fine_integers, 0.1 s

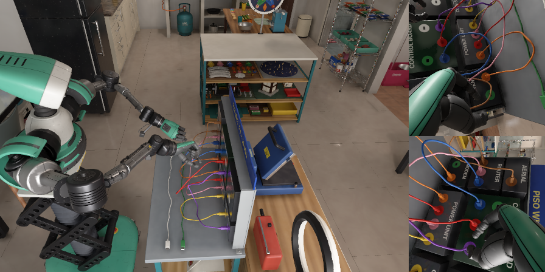R 601 -51 1022, 69 -32 -66, 42 91 1, 5, tips 15 32 123, 16 61 124, 6 43 73, -10 40 65, -22 39 59. L 533 234 933, 65 40 -65, -53 85 0, 13, tips 15 -27 125, 15 -66 126, 6 -43 74, -10 -40 66, -21 -39 60. Base. Camera 566 -889 1840, 5 78 -62, 100 -6 2
60099,-5114,102173,5039,22391,-2177,511,1542,3197,12347,1613,6080,12400,603,4335,7337,-974,4026,6548,-2152,3906,5903,53341,23423,93323,-6230,22031,2952,1288,1526,-2684,12459,1528,-6626,12558,638,-4318,7362,-969,-4012,6577,-2074,-3877,5951,0,0,0

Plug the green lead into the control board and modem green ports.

58803,-9071,100743,6857,21945,-3117,1297,1543,2668,12486,1557,6661,12569,575,4367,7358,-976,4030,6675,-2144,3908,6012,53170,23866,92085,-7882,21609,3718,1308,1537,-2654,12465,1507,-6629,12558,632,-4326,7358,-974,-4008,6574,-2099,-3889,5902,15,3,-1
